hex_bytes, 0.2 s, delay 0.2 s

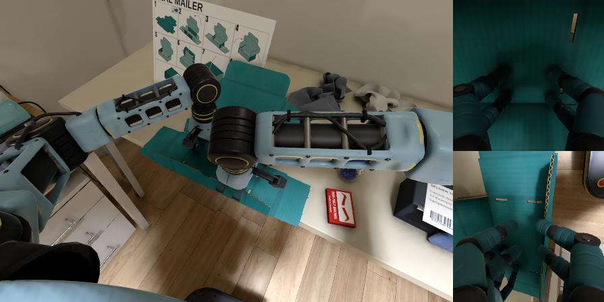R 29 436 265, 8 95 30, -45 30 -84, 19, tips 18 -20 129, 19 16 129, -19 16 129, -19 -16 129. L -52 505 399, 0 100 0, -89 0 47, 45, tips 19 30 131, 19 -31 131, -19 -31 131, -19 30 131. Base. Head 20 52. Camera 1302, 0 79 62, 100 0 0

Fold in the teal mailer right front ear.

95795D7E37E26D8801BB28008008008008008008008008008008008008027FB7FD8008008008738008008008008008008008008008007FE814800800800800800
